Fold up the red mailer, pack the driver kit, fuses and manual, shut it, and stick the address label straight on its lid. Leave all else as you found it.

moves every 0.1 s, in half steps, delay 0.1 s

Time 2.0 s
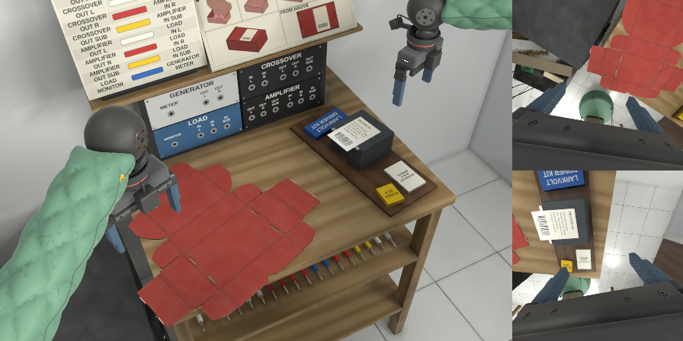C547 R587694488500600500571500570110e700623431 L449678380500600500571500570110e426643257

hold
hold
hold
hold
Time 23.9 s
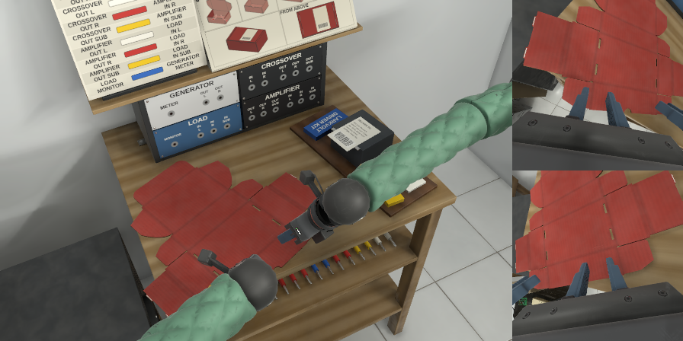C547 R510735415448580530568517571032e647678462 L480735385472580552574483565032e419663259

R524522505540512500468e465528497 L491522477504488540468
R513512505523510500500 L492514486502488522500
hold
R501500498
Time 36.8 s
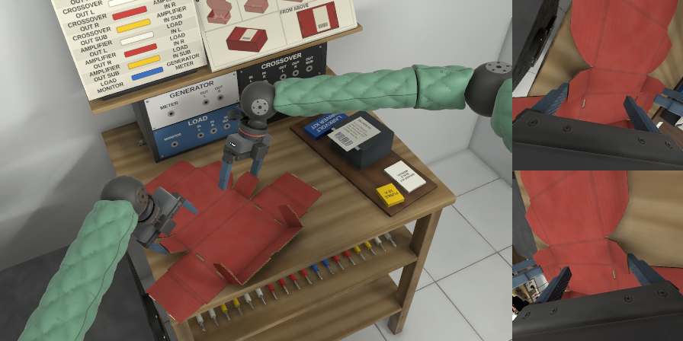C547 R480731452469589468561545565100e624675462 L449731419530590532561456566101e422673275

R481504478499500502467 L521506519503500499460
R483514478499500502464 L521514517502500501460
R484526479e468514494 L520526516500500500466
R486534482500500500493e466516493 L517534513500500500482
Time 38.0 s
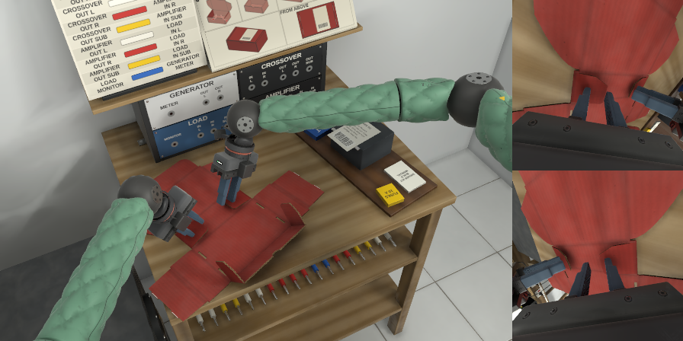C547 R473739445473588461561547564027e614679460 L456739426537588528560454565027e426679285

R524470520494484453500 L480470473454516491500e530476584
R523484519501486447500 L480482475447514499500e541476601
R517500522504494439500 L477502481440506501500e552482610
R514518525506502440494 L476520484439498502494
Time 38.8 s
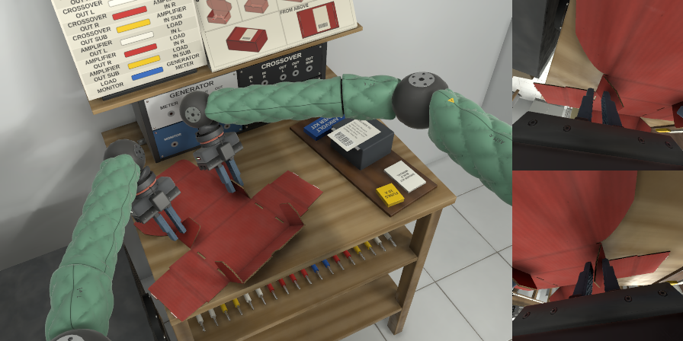C547 R480739455538583459570503571006e582671450 L447739419543583464567497574005e438672314

R505504498 L500498496
hold
hold
L491482507
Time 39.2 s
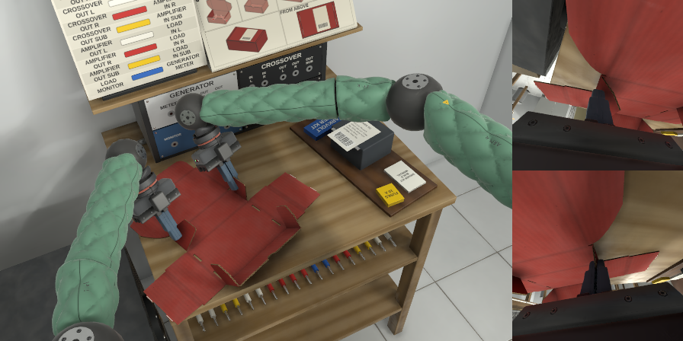C547 R480739455541582461568500573002e580670449 L446740419542582461568500573000e439672315

L481464516500500500540
L479452522500500500540
L481454521499500502540
L489468513499500502540
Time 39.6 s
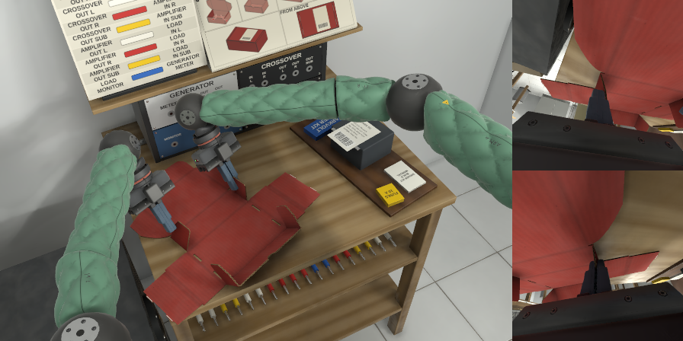C547 R480739455542582461568500573002e580671449 L443734422543581460568500573004e441670319

L497488501500500500519
hold
hold
hold
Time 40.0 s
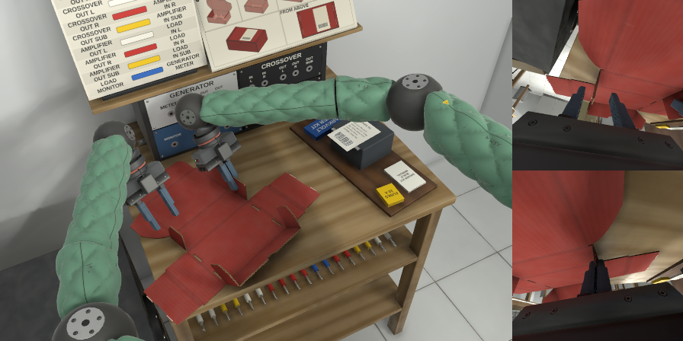C547 R480739455541582461568500573002e580671449 L441730423542581460568500573045e443668321

hold
hold
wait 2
L503496499
hold
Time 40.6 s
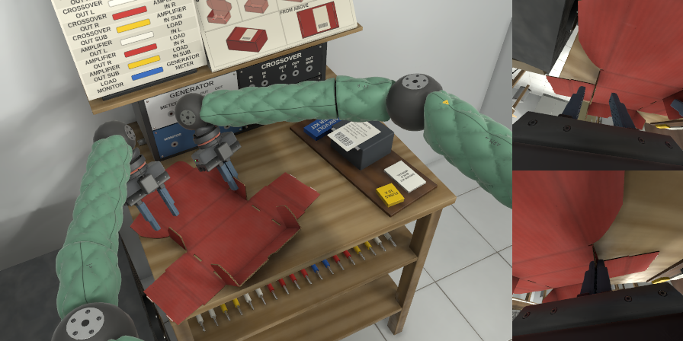C547 R480739455541582461568500573002e580671449 L441730423542581460568500573045e443668321

hold
hold
L513524482500500500491e506518507
L527548469500500500481e497528492
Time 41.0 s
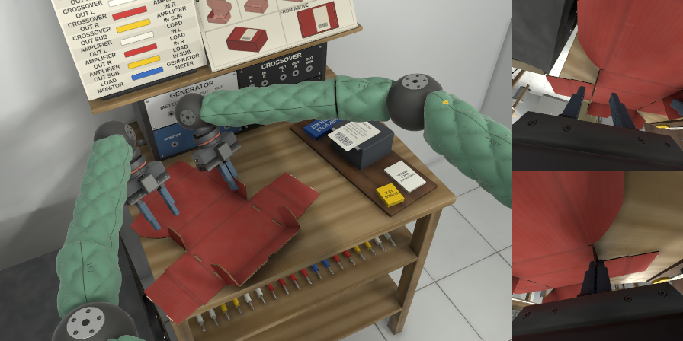C547 R480739455542582461568500573002e580671449 L442731423542582460568500573045e443668321

L524548471
L515528482
L507510492
hold
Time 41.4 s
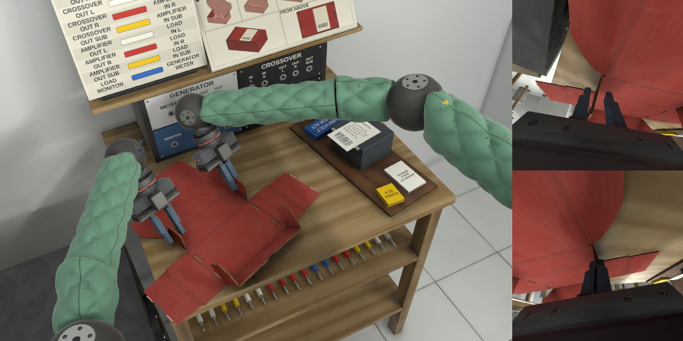C547 R480739455542582461568500573002e580671449 L446740419542581460568500573026e440671316

hold
L503496499502500501474
hold
L501496498500500500500
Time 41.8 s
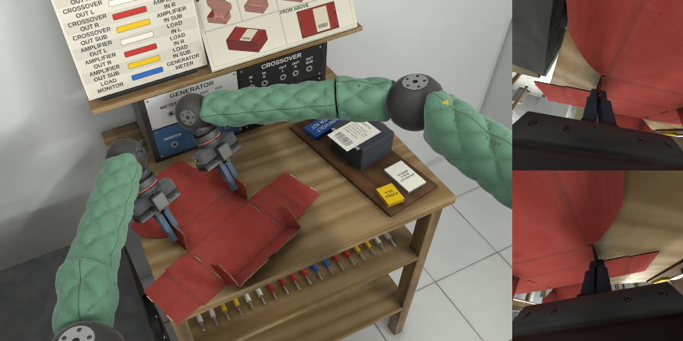C547 R480739455542582461568500573002e580671449 L446740419542582461568500573003e439672315

hold
hold
R503504497
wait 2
R504496495511500511500 L504492495511500511500
R507486494523500524500e538478519 L507486492523500524500
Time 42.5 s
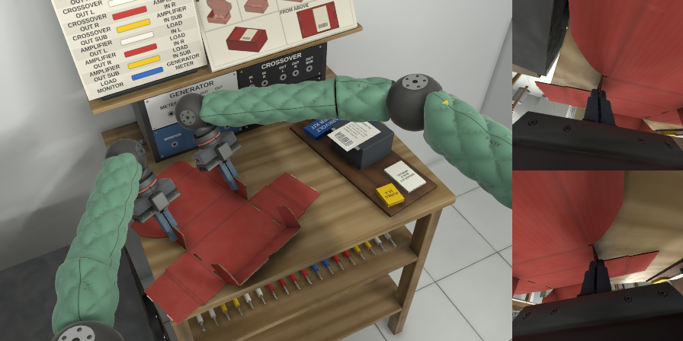C547 R480739455542582461568500573002e580671449 L446740419542582460568500573002e439671316

R512480490537500538500 L511478487537500538500
R516476487547500546500 L514476486546500548500
R520476482554500555500 L515476482553502557500e459452418
R520480480558500561500 L518480481556502560500e468452428
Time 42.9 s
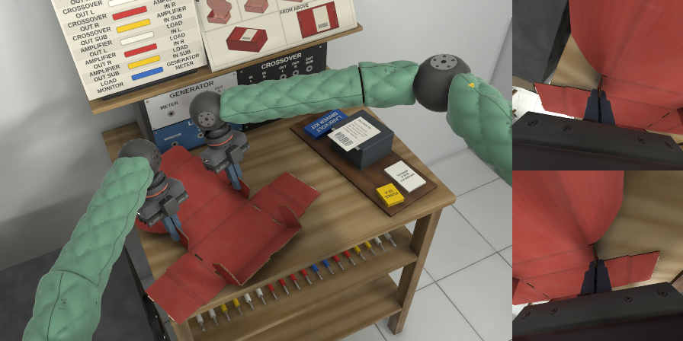C547 R482736454520596483568499573002e597663457 L448737417519596482568500574002e431663301

R523490479560500561500 L519486479558502561500e474464434
R523494479558500561500e594490512 L519492477558500561500e482468451
R520498480555500557500e574502509 L517496479555500557500e489476466
R520506480551498552500e559528503 L518504481548502553500e493502480
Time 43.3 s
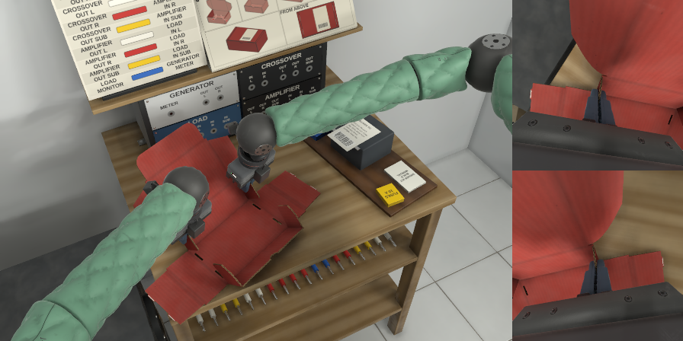C547 R486733450476594523569499573002e621657462 L452733413476594522568500574002e425652284

R515502484540498541500 L512500485539500543500e499518497
R512506485530500533500 L511504487530500533500e500528504
R505502491517500517500 Le502520507
R501498496502500501500 L501498498502500501500
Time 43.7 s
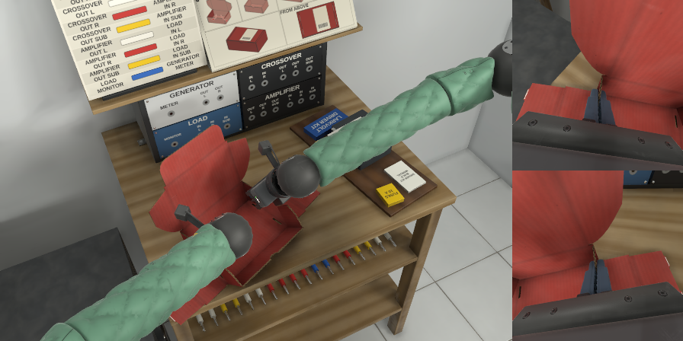C547 R490734447449572548568500573002e632663463 L455734410449572547568500573002e424653281

R494500504484500481500 L493500502482500480500
R488498508470500467500e455466496 L488498508470500467524e506484517
R489496506476500474500e460470498 L491496507476500474500e507484520
Le505496515
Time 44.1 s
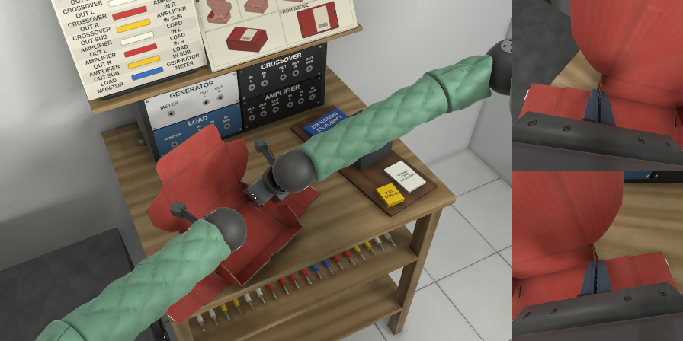C547 R488734448457581540568500573002e629660463 L454735411457581540568500573002e424652281

L501498496496500499500
R501500496500500500500 L501492496500500500514
L514466486500500500500
L526436471498502499540
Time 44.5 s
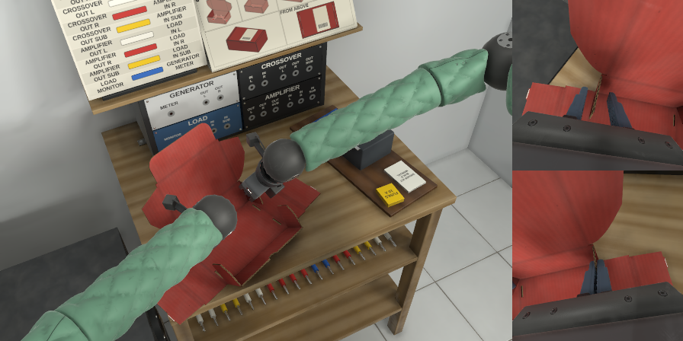C547 R488734448461585537568500573002e627658463 L454735412461585536568500573040e424650282

L525438469486522497540
L515462472472544494529e499466485
R501500498 L504476478464556493500
L503478480462558492500
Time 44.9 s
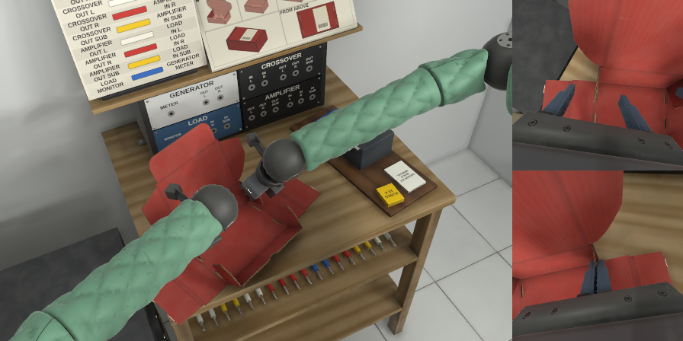C547 R488734448462585536568500573002e627658463 L459724406469589533579505561080e424643277

L506478479460560491500
L508478479462560492508
L511484483469562492500e507494520
L514494486475562493500
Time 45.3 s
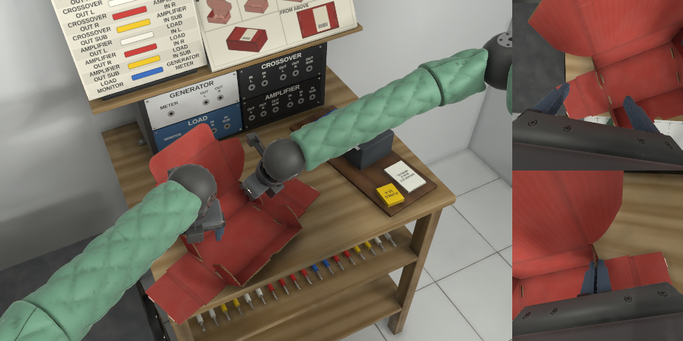C547 R488734448462585536568500573002e627657463 L460720402486598516598511518098e424638277

L515502489479564492500
L518510492485566490500
L517512494486568491500e503526525
L517512494486566491500e506524530
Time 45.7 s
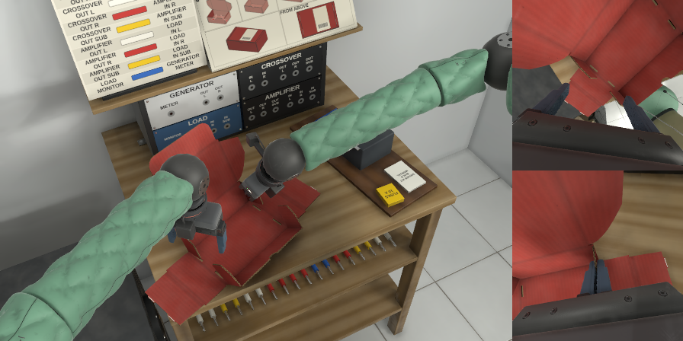C547 R488734448462585536568500573002e627658463 L463721400498600505595504470098e425639280

L517508494488556491500e506524530
L513506494491542495500e504522523
L508500497497524497500e504512517
L503500497
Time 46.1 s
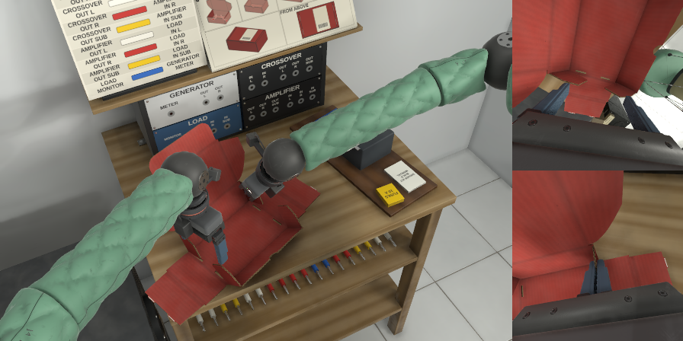C547 R488734448462585536568500573002e627657463 L466723399504600496575495434098e425642283

hold
hold
L504514495499498502503
L507530494499496502500
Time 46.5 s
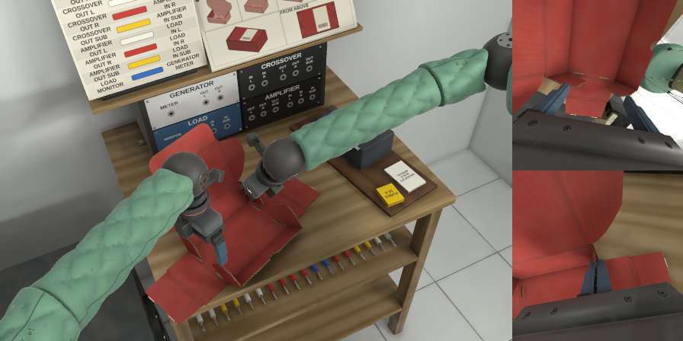C547 R488734448462585536568500573002e627658463 L466723399505600496573494432098e425642283

L506528496
L500514500
L497508501
L494508504500500500491
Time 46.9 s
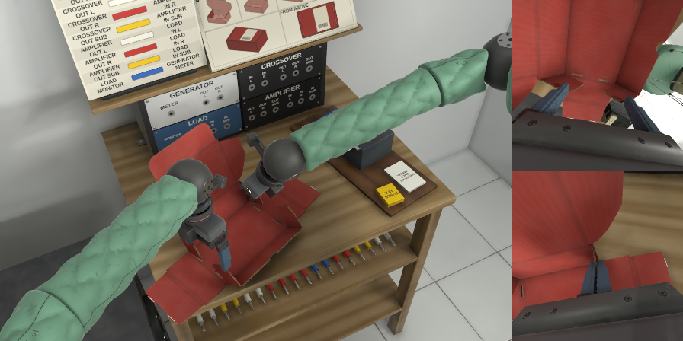C547 R488734448462585536568500573002e627658463 L467728399504600496574495433101e425644284

L491510507502500501500
R499500497502500501524 L491512507504500501480
L493516506503500503500
R501496496502500501538 L497518503505500504483
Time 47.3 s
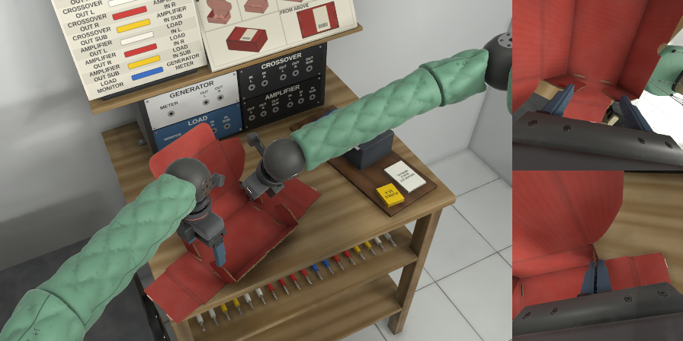C547 R488734448462585536569500573002e627658463 L466728401503600497574496433080e425645285

R511470487 L497522501
R523448479497498497490 L500520500503500503482
R535444488483498483500 L501524498503500503500
R545454504468500466460e501464498 L503522499503500503487
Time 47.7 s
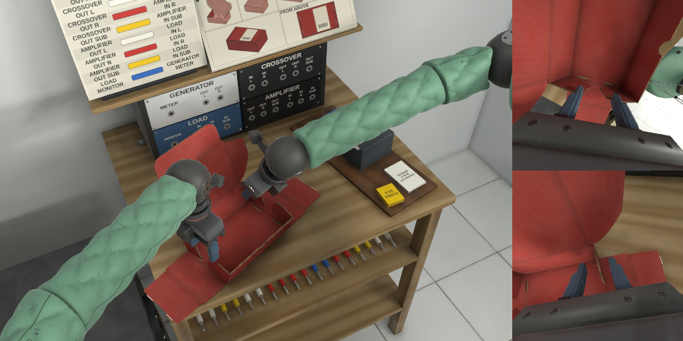C547 R490729446462585536568500573040e629656463 L465729402500600499574499433045e425645285

R554464521462500460500e501468498 L501524498503500503500
R563478532464498460500e504486500 L501522496503500503495
R574500547468498466500e519504501 L501524496
R580516560472500472500 L503522497
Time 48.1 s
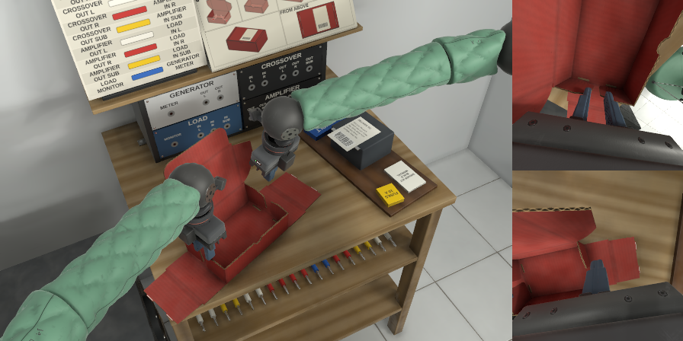C547 R502722450486598514567499574000e633649463 L465731402498600501574502433025e425645285

R579538567481500482500
R569552561493500491500
R553550546e530526501
R537538533e517518500
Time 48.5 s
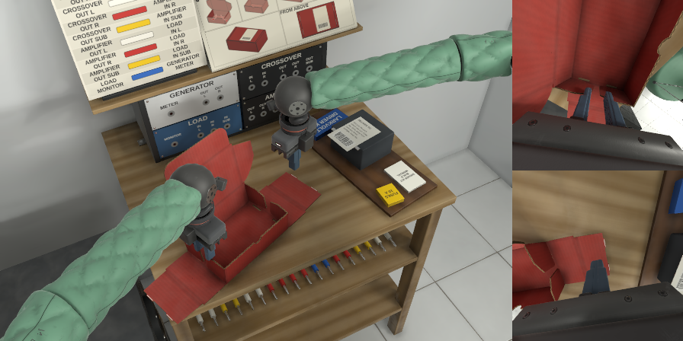C547 R517730463499600500567500574000e642654463 L465731402497600502574503433024e426646285

R517518517e500508500
R505504504500500500500e492508499 Le501518509
hold
L502520494
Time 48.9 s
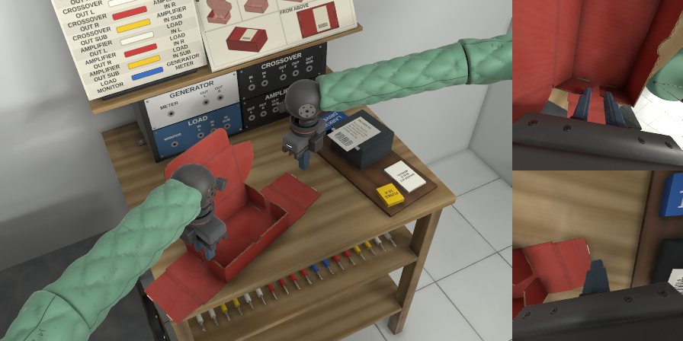C547 R522735468500600500567500574000e646655463 L465731402497600502574503433024e426646285

L502522494499500497500
L503522493491502490500
L503522493484504481500
L503522493487504484500
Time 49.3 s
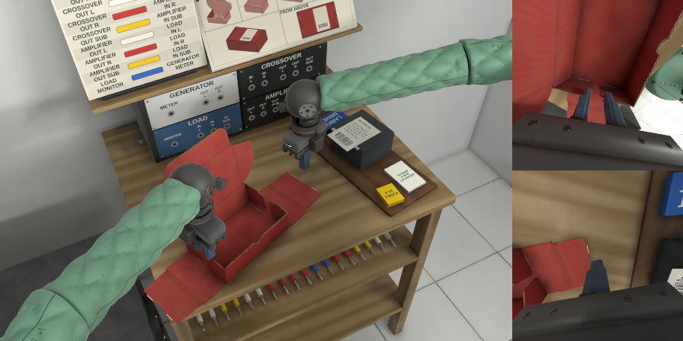C547 R522735468500600500567500574000e646655463 L465731402500600500574500433024e426646286

hold
hold
R503532493500502500500
R504562489500504500500
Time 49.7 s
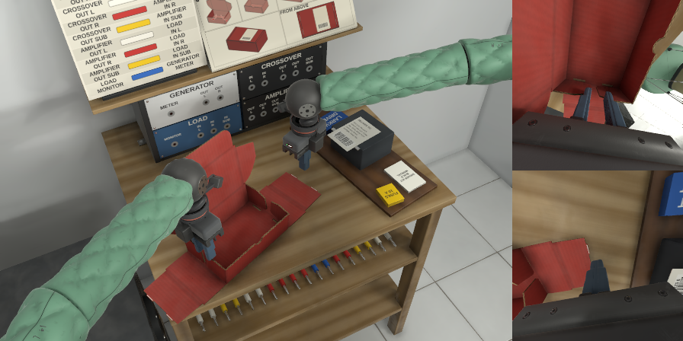C547 R522735468500600500567500574000e646655463 L465731402507600494573491432024e426648287

R504556491
R498524495
R492504493
R490502488
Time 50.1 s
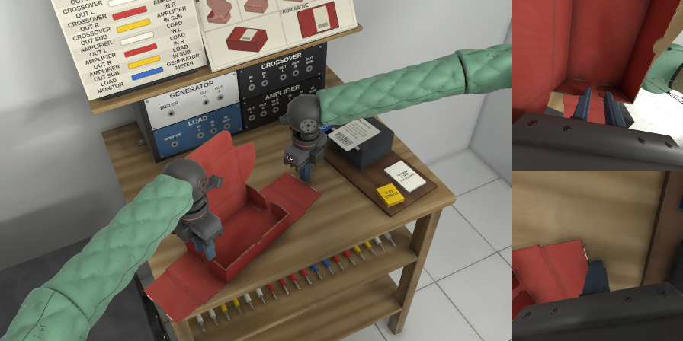C547 R523745467500600500569500573000e646660463 L465731402507600494572491432024e426648287

R492496488497500503500
R495488492493500506500e497502501
R498478495490500509500
R496470494488500515500
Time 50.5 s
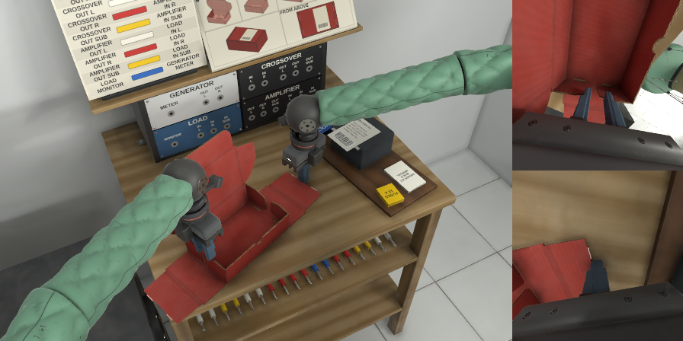C547 R522745466498600498569503573000e645660463 L465731402507600494572491432024e426648287

R493466491482500519500
R488458487476500525500
R484454481470500529500
R479456477466500532500
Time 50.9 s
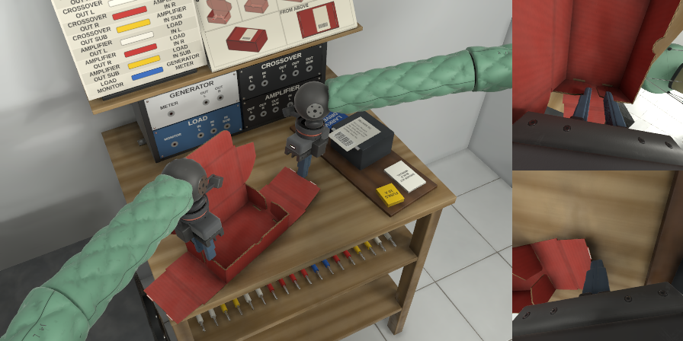C547 R520738464486598485567520571000e652661463 L465731402507600494572491432024e426647287

R471460470466500534500e523530496
R469464469471500532500e514528497
R489472489492500510500e500506500
R517482513514500486500e486478503
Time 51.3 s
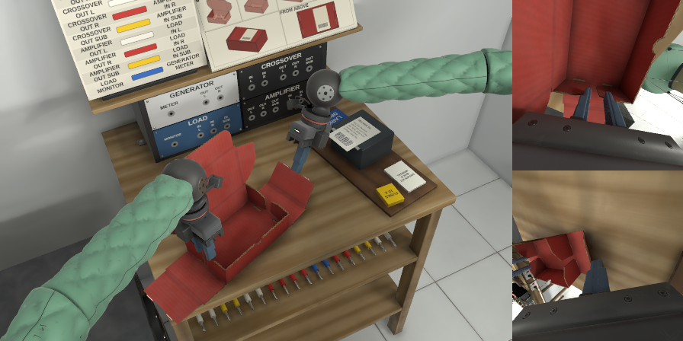C547 R515730459465586463559551563000e659666462 L465731402507600494572491432024e426648287

R530500528528500470500
R534522534535500464500
R531544531534500468500
R524552522526500478500
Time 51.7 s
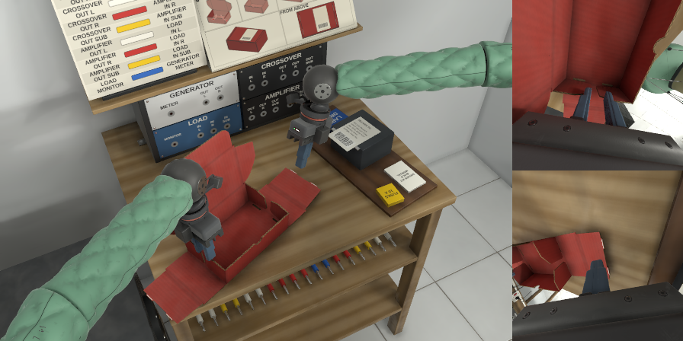C547 R520731464480596479566529569000e656660463 L465731402507600494572491432024e426648287

R513536511514500486500
R504510501
hold
hold
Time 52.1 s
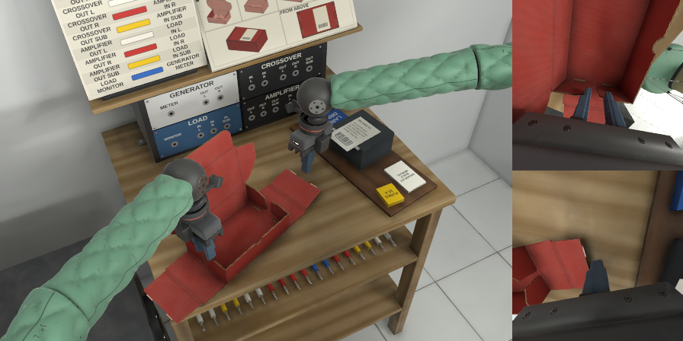C547 R523738468491599490568514572000e653660463 L465731402507600494572491432024e426648287

hold
hold
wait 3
R498522495499500502500e489508502
R495542492496500505500
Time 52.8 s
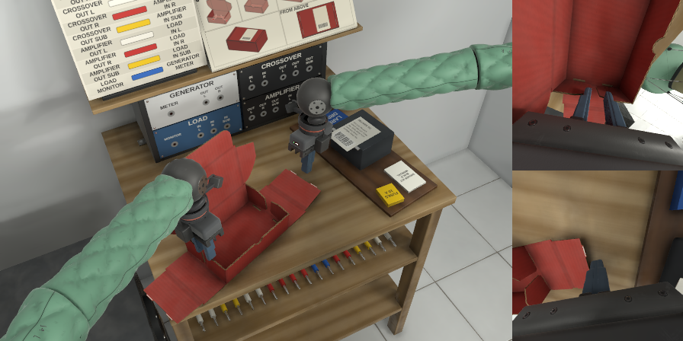C547 R523738468490599490568514572000e653660463 L465731402507600494572491432024e426648287

R488534487493500506500
R482508480492500510500
R479482477485502522500
R481464478479504537500
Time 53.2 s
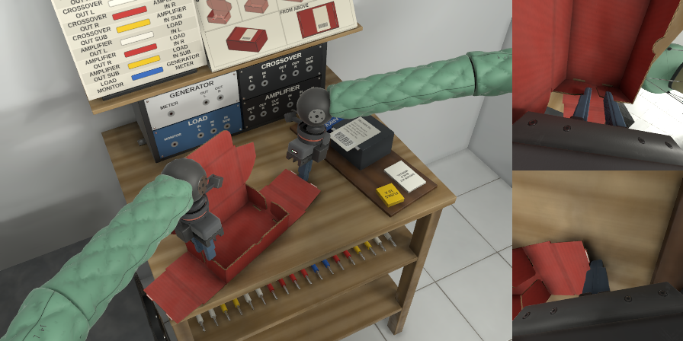C547 R521744465484598485567522571000e652663463 L465731402507600494572491432024e426648287

R481454478480508548500
R481454478484512554500e570528486
R477452476488518555500
R473450477490522554500
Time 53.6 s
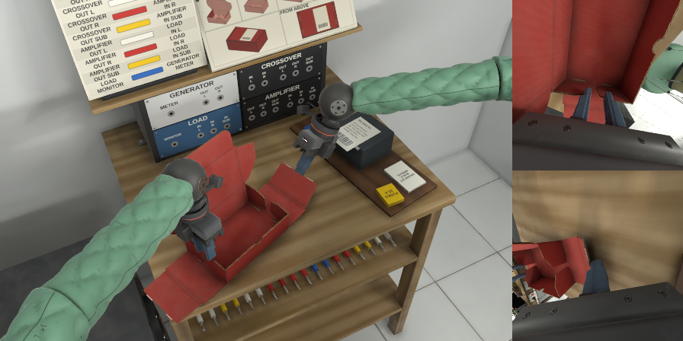C547 R517735461451583474558553561000e665668461 L465731402507600494572491432024e426648287

R469452473496522545500
R467454468504522534500
R463456462517520517500
R462462460527518502500
